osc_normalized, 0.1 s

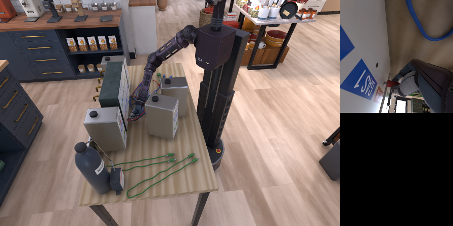R 600 -182 927, 95 30 10, 0 30 -96, 3, tips 8 27 105, 13 48 107, 5 38 52, -9 36 47, -18 35 43. Base. Camera 971 605 1830, -48 -51 -71, -73 68 0

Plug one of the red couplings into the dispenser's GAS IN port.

[0.000, 0.000, 0.000, 0.000, 0.000, 0.000, 1.00, 0.000, 0.000, 0.000, 0.000, 0.000, 0.000, 0.000, 0.000, 0.000, 0.000, 0.000, 0.000, 0.000, 0.000, 0.000, 0.000, 0.000, 0.000]
